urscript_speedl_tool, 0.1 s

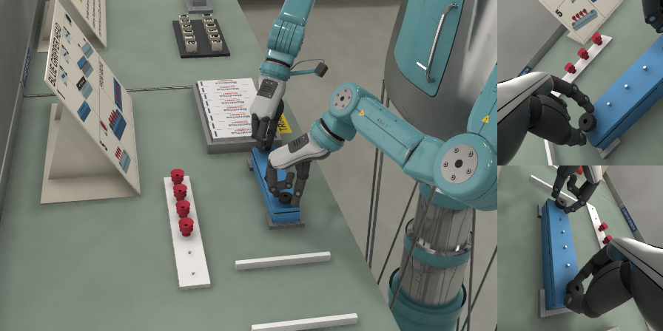R 58 747 1247, 0 100 0, -47 0 -88, 11, tips 15 29 124, 15 65 125, 6 45 62. L 93 746 1059, 0 100 -1, 100 0 8, 6, tips -1 -34 124, 31 -64 125, 7 -45 69. Base. Camera 805, 2 54 84, 100 -3 0

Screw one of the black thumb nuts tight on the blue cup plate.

speedl(in_tool([0.000, 0.000, 0.000, 0.00, 0.00, 0.00]), a=5) # right
rq_move(255) # right
set_thumb([0.000, 0.000, 0.000]) # right
set_index([0.000, 0.000, 0.000]) # right
set_middle([0.000, 0.000, 0.000]) # right
speedl(in_tool([0.000, 0.000, 0.000, 0.00, 0.00, 0.00]), a=5) # left
rq_move(212) # left
set_thumb([0.058, 0.017, -0.001]) # left
set_index([-0.059, -0.009, -0.002]) # left
set_middle([0.000, 0.000, 0.000]) # left
set_base([0.000, 0.000, 0.00])
